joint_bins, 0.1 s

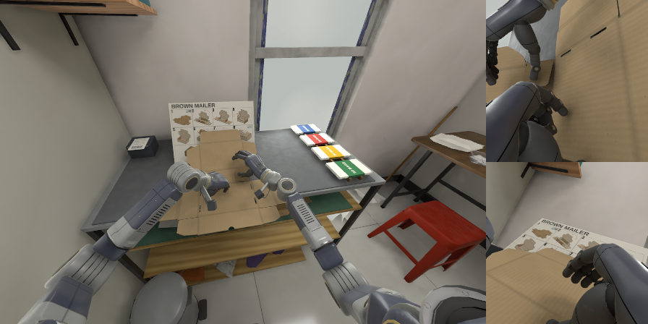R joints 26 34 -42 73 104 -24 -69, 669 -47 899, 60 61 -52, 50 23 84, 58, tips 16 10 124, 21 83 125, 4 83 125, -12 84 122, -28 86 109. L joints 26 56 -64 90 44 -72 -13, 561 47 843, 24 16 -96, -56 83 0, 42, tips 14 -8 125, 15 -86 125, 6 -44 74, -10 -40 66, -21 -39 60. Torso joints 479. Base. Camera 116 -9 1353, 78 -9 -62, -11 -99 0

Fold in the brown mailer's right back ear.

143 128 120 144 110 124 153 255 128 122 125 128 133 127 128 134 127 128 138 128 127 131 126 128 128 128 128 128 128 128 71 128 128 128 128 128 128 128 128 128 128 128 128 128 128 128 128 128 128 128
